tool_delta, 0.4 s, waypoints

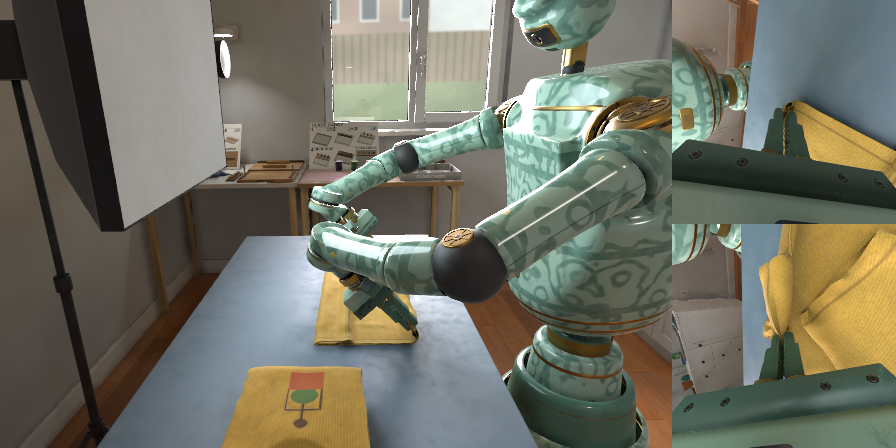R 112 420 1054, 69 72 -2, -69 64 -34, 4. L 127 419 717, 69 73 -2, -73 69 1, 4. Base. Camera 461, -1 30 95, 100 2 0

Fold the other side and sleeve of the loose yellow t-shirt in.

R497509484497499492496 L500513492503500500502 B500500500
